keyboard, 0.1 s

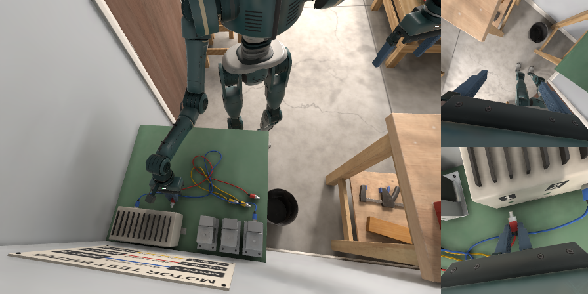R -269 792 130, -3 93 -36, -99 1 11, 15. L 453 467 455, 0 100 0, -97 0 -22, 110. Base. Camera 838, -9 91 39, 99 10 0

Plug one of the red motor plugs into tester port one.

R> a1 s2 x15
